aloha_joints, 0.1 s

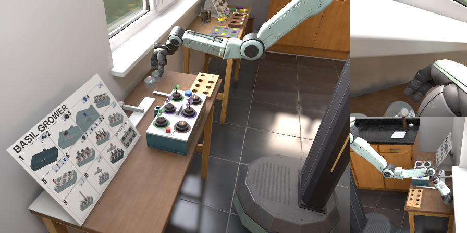R joints -2 34 65 -23 -67 58, 810 -30 54, 15 13 -98, 65 -76 0, 70, tips 19 12 149, 31 100 150, 8 100 150, -13 48 80. Torso joints 664. Base. Camera 281 1179 730, 27 -75 -60, -94 -33 -1
[-0.034, 0.591, 1.127, -0.409, -1.177, 1.015, 0.60, 0.019, 0.012, 0.149, 0.031, 0.100, 0.150, 0.008, 0.100, 0.150, -0.013, 0.048, 0.080, 0.664, 0.000, 0.000, 0.000]

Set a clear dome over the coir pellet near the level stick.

[-0.039, 0.598, 1.058, -0.424, -1.120, 1.049, 0.60, 0.019, 0.012, 0.149, 0.031, 0.101, 0.150, 0.008, 0.100, 0.150, -0.013, 0.048, 0.079, 0.664, 0.000, 0.000, 0.000]
